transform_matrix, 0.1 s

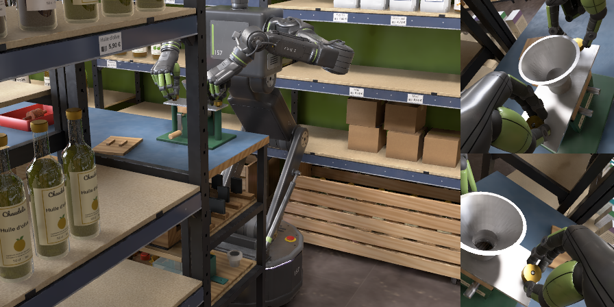R 505 30 136, -2 19 -98, 99 10 0, 18, tips 15 31 124, 25 64 125, 6 64 125, -10 43 56, -22 42 51. L 499 185 135, -14 -16 -98, -77 64 1, 10, tips 17 -34 123, 23 -54 122, 6 -64 124, -10 -43 56, -22 -41 51. Base. Camera 2108 1171 607, -82 -48 -32, -50 86 -1
right matrix: -0.101 0.995 -0.018 0.505 0.976 0.103 0.190 0.030 0.191 0.002 -0.982 0.136; gripper: 0.018; thumb: 0.015 0.031 0.124; index: 0.025 0.064 0.125; middle: 0.006 0.064 0.125; ring: -0.010 0.043 0.056; little: -0.022 0.042 0.051
left matrix: -0.626 -0.767 -0.141 0.499 -0.751 0.642 -0.157 0.185 0.211 0.008 -0.977 0.135; gripper: 0.010; thumb: 0.017 -0.034 0.123; index: 0.023 -0.054 0.122; middle: 0.006 -0.064 0.124; ring: -0.010 -0.043 0.056; little: -0.022 -0.041 0.051
base: 0.000 0.000 0.000

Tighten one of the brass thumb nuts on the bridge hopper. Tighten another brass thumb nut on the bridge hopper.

right matrix: -0.094 0.995 -0.018 0.504 0.977 0.096 0.191 0.032 0.192 0.001 -0.981 0.136; gripper: 0.003; thumb: 0.029 0.056 0.114; index: 0.021 0.046 0.119; middle: 0.005 0.050 0.119; little: -0.021 0.041 0.051
left matrix: -0.627 -0.766 -0.141 0.500 -0.750 0.643 -0.154 0.187 0.209 0.009 -0.978 0.135; gripper: 0.000; thumb: 0.007 -0.054 0.114; index: 0.023 -0.053 0.122; middle: 0.006 -0.053 0.120; ring: -0.010 -0.044 0.055; little: -0.021 -0.041 0.052
